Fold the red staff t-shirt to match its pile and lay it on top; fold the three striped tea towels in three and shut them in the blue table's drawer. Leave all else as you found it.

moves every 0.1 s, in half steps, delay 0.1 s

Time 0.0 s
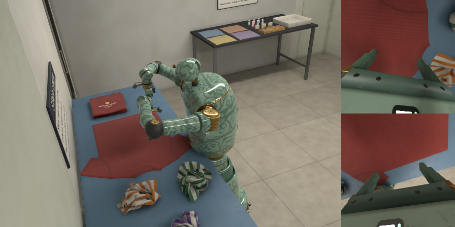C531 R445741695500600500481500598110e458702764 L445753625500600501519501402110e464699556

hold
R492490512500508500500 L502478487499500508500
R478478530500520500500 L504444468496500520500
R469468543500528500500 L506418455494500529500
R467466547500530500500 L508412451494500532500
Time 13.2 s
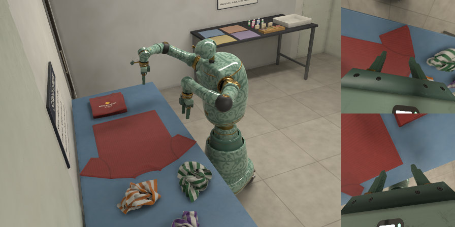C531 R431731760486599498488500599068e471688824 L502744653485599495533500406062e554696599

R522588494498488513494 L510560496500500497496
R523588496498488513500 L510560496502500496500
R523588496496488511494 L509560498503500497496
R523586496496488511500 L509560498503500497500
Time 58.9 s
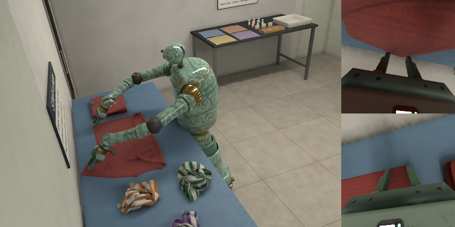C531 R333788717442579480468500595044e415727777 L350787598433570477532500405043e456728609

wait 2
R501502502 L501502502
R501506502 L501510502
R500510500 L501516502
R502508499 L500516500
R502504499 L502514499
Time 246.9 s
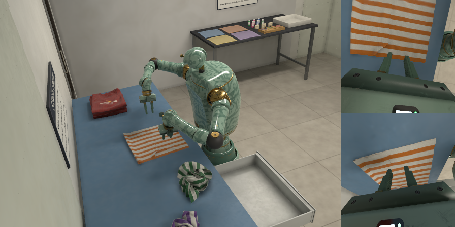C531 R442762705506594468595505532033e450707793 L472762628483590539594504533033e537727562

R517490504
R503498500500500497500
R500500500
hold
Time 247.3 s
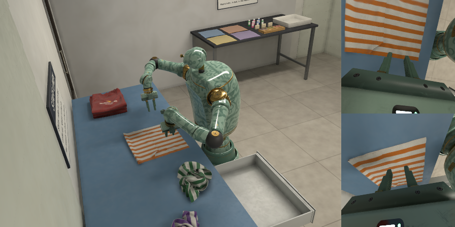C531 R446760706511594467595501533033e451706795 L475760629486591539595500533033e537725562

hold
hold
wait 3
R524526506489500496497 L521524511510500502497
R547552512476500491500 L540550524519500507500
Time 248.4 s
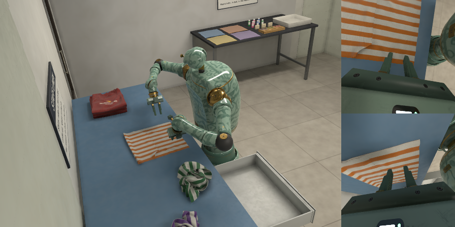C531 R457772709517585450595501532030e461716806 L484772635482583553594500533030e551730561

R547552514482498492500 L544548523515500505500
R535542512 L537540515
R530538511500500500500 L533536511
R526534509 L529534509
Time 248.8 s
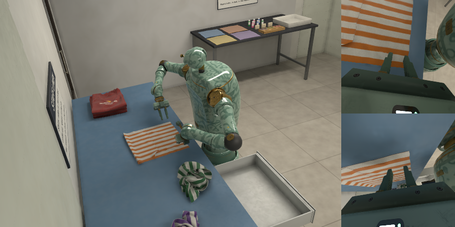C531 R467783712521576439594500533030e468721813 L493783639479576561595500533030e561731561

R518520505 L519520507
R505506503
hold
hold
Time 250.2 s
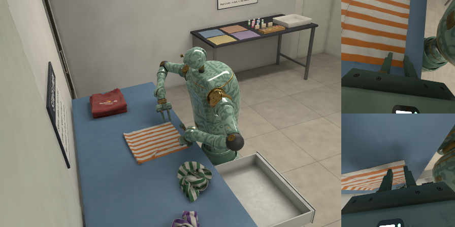C531 R470788713521577439595500533030e469722813 L497788641479576561595500533030e563731561

R497520497 L497520503
R499516498 L497516500
R500510500500500500497 L497508500
R500510500500500500509 L500506500500500500497
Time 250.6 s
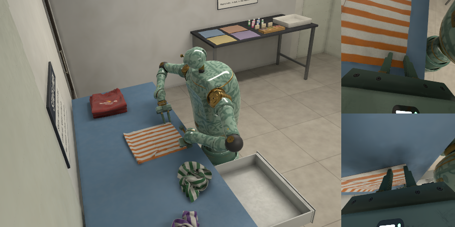C531 R470791712521577439594500533030e468724812 L497791641479576561595500533030e562733562

R500506500 L500504500
hold
R500504500
hold
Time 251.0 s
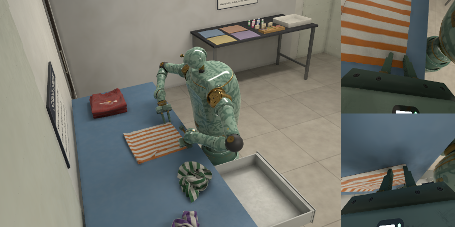C531 R470791712521576439594500533029e468724812 L497791641479576561595500532028e562733562

L499502498
hold
hold
R500502500503500500490 L500502500499500498492
R497502500502500499490 L499502498
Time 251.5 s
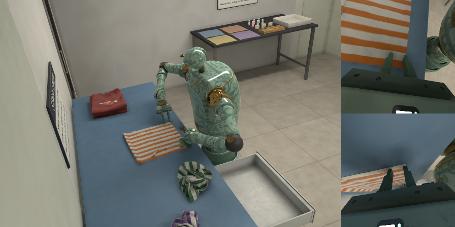C531 R470791712521576439594500533029e468724812 L497791641479576561595500532027e562733562

R496504498500500500490 L496502498500500500493
R494504500 L494502500
R494502500501502502494 L494504500500500500493
R493502498 L493504498
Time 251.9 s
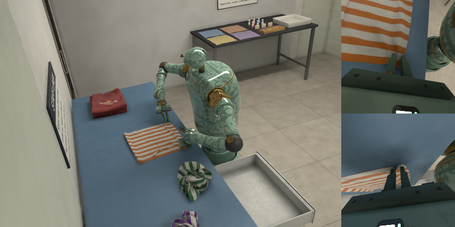C531 R469791712521576439594500533010e468724812 L496791641479576561595500532004e562734562

R495504497500500500495 L495502497497500500495
R493504498500500500495 L493502495
L495504497
R496502498
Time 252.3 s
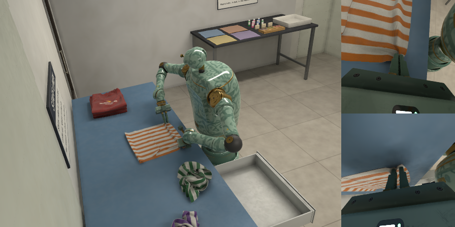C531 R468791712521576439595500532008e468724812 L495791640479576561595500532002e561734562

hold
R497504500 L499504498500498500500
hold
hold
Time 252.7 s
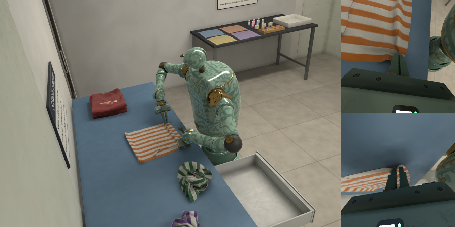C531 R468791711521576439595500533008e467724811 L495791640479576561594500533002e561734562

R487488498 L490488495
R478472493 L481470493499502498500
R474462491502500499500 L478460493499502498500
R474460491 L476458491
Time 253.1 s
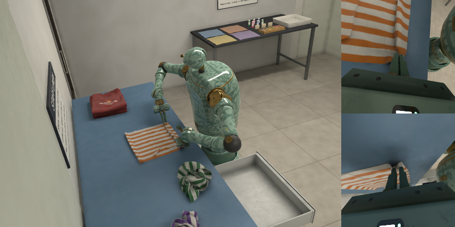C531 R465787710521577439595500532008e467723811 L492787639480577561595500532002e560734562

R470458489500500497500 L472458490500500497500
R466456485502500496500 L464456486500500494500
R461454483502500493500 L461456483502500493500
R461454483503500492500 L461456483503500492500
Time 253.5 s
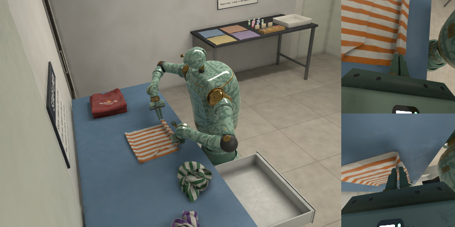C531 R457777708523577441595496532008e463720808 L484777636482577561594496533002e553733561

R464454483503500492500 L463456485503500492500
R461456483502500493500 L461456486502500493500
R459464483502500493500 L459464483502500493500
R456474483502500490500 L454474481503500492500
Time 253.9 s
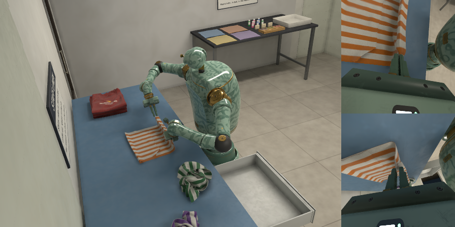C531 R450769705527577442594491532008e459718804 L477769634486577563594491532002e548732562

R453478480504500489500 L452480481505500490500
R456480480505500490500e471488464 L456482483504500489500
R474488488 L474488491
L492494497
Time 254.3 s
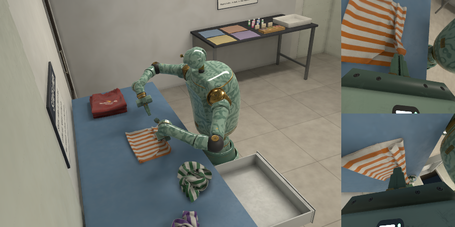C531 R440765701533576444593483532000e452716796 L467765630492576565593482532002e537733564

hold
hold
hold
hold
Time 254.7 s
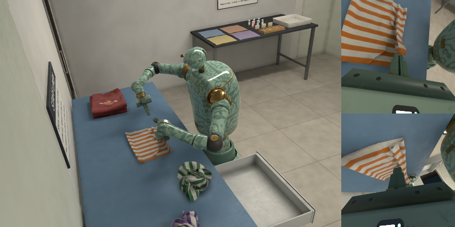C531 R440765701533576444593483532000e452716796 L467765630492576565593483532002e537733564

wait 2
L500498500
hold
R502502499501500502517
R507516496511498509500
R513530491519498518518
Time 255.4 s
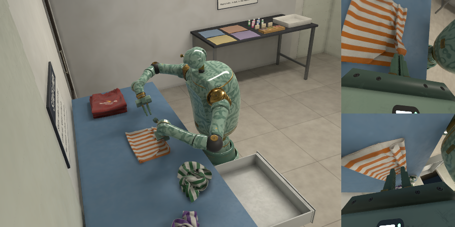C531 R440765701532577445593484532017e452716796 L467764630492576565593483532002e537733564

R515538490524498524500
R516538488525498526517
R515538490525498526500
R513536491523498523500
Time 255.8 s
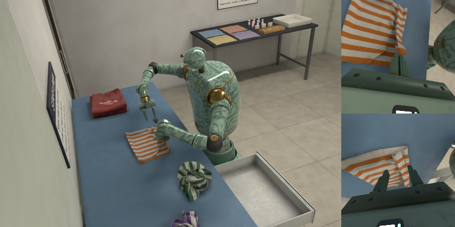C531 R443774698519590460595494532050e448715791 L467764630492576565593483532002e537733564

R509534492517498517500
R506532492514498509500
R503532495512500505500
R503530495511500504500
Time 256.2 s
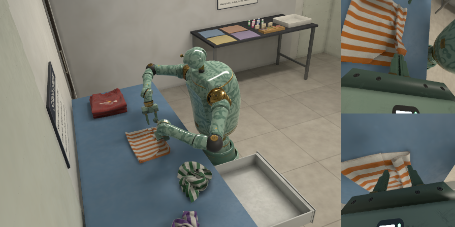C531 R445781696510595472594500533050e445714783 L467764630492576565593483532002e537733564

R503518497
R502506499
hold
hold
hold
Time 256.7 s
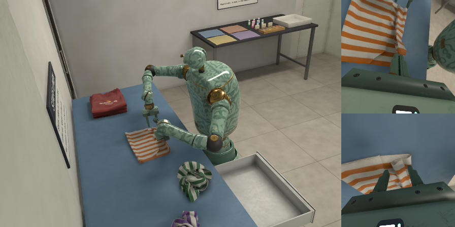C531 R445784696509597475594500533050e443715779 L467765630492576565593483532002e537733564

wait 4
R501512502
R500524503501502502497
R501530504
R503526503
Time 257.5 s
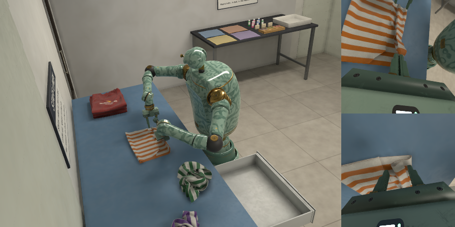C531 R445787696508597476595500532048e443716779 L467765630492576565593483532002e537733564

R503516503
hold
R500500500
R500500500500500500485
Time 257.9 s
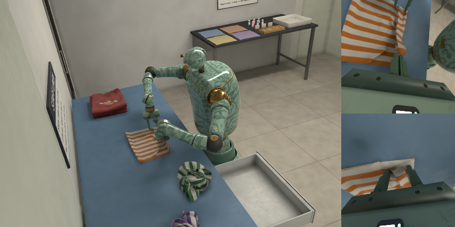C531 R445791696508597476595500532047e443718779 L467764630492576565593483532002e537733564

hold
R503498500
hold
hold
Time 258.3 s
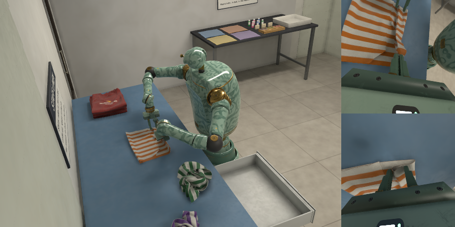C531 R445791696508597476595500532032e443718779 L467765630492576565593483532002e537733564

hold
hold
hold
hold
R501500502
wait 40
R500498500500500500490
R501498502500500500490
R503498500500500500490
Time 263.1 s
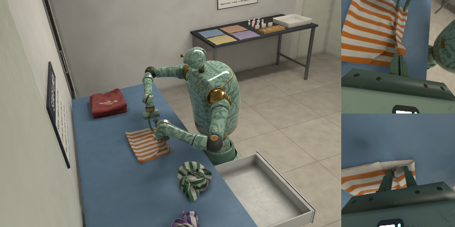C531 R445791696508597476595500532022e443718779 L467765630492576565593483532002e537733564

R504500502500500500490
R503500500500500500490
R501500502500500500494
R500498500500500500495
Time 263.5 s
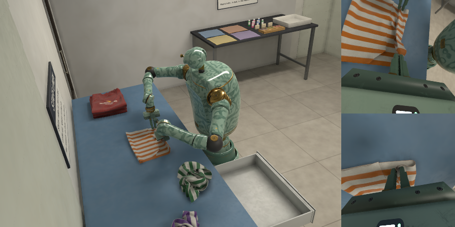C531 R446791697508597476595500532003e443718779 L467765630492576565593483532002e537733564

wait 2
R503500500
R500488500499500498500
R493464501496500493500 L499500496
R486444502497500487500 L498500494502500499500
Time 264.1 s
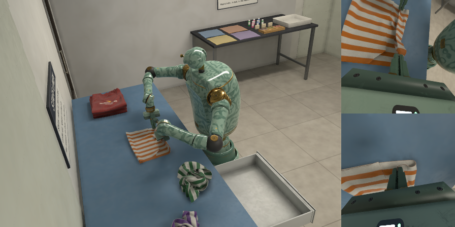C531 R446790697509597476595499532003e443718779 L467765630492576565593483532002e537733564

R484438500497500484500 L496498493
R486438499497500484500 L496498493502500499500
R486438499495500486500 L496498493502500499500
R489448499496500490500
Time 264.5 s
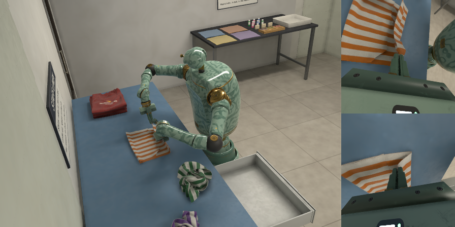C531 R442778697518595473594491532003e444713781 L466765628492575565593482532002e536732564

R494472500 L499500498
R500492500500500497500 L500500500
R500500500
hold
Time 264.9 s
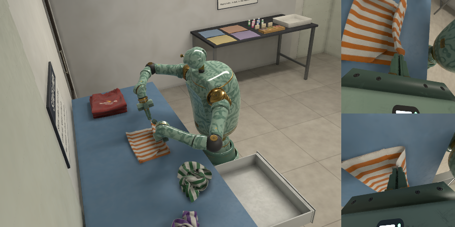C531 R441771697523593472594486532003e444711782 L466765627493575566593481532002e536732564

hold
hold
hold
hold
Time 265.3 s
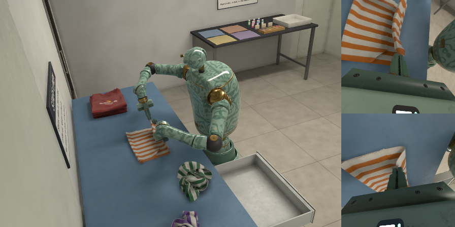C531 R441771697523593472594486532003e444711782 L466765627493575566593481532002e536732564

hold
hold
R487492501499500498500 L492498497500500497500
R473484500498500494500 L482498492500500494500
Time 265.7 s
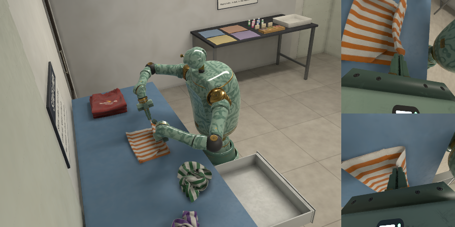C531 R441771697524593472594486532003e444711782 L466765627493575566593481532002e536732564

R466480501496502493500 L478498490500500494500
R467482502495502491500 L479500492502500496500
R469482501496502490500 L481498490502500496500
R467484499498500491500 L478500490502498496500
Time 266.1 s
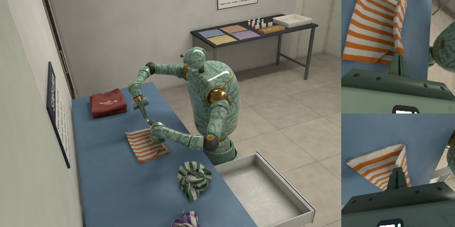C531 R434767697529591469593482532003e444711781 L461764625496575567592477531002e532732565

R466500495500500494500 L474510488500500494500
R467518492503500495500 L472520490499500493500
R467528492506500495500 L471526488499500493500
R467528489506500495500 L470528487498500494500
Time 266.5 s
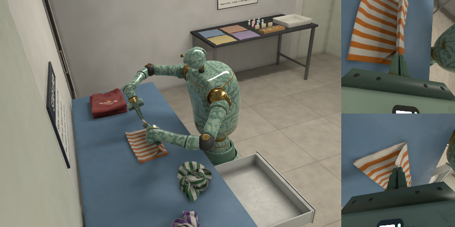C531 R426769696533589470592476532003e442711776 L456767623499574567591473532002e526733567

R468526491506500495500 L470526487498502494500
R468526491506500495500 L471526488498500494500
R471528491505498496500 L472528490498500494500
R474530491505498496500 L476530491498502494500
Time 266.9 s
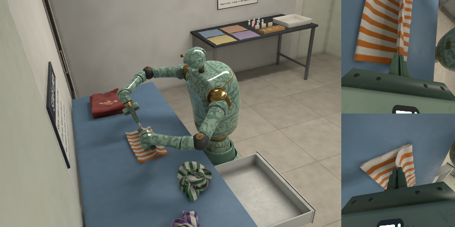C531 R419775693538589474590471531003e439713767 L449773620503575566590469531002e519734571

R476530491505500496500 L479530492498502494500
R476530491504500499500 L479532492496500495500
R476530491504500499500 L479532492496500495500
R479528492504498499500 L479530492498502494500
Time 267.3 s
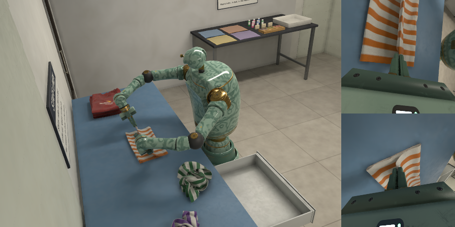C531 R413782691541588477589467531003e438717756 L444781618507576564588465531002e511735576

R488518495 L488518495
L496506498
hold
R501496502500502500500
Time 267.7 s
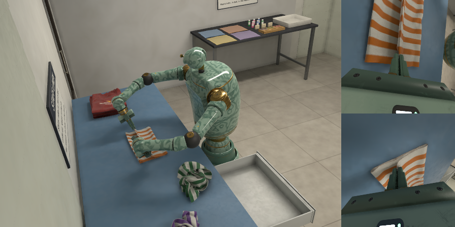C531 R411785690541589478589466531003e438719752 L442783617509576564588464530002e509735578

hold
hold
hold
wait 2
R500500500 L500500500497500500500
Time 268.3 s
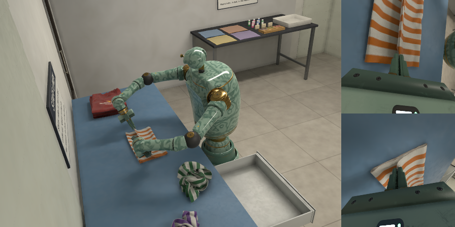C531 R411784690541588478589466530003e438719752 L442783617509576564588464530002e509735578

R493504498500498503500 L490504495495500504500
R485508495498498507500 L479508492494502508500
R481508493497500508500 L472512490492502509500
R482508495497500508500 L474512491491502508500
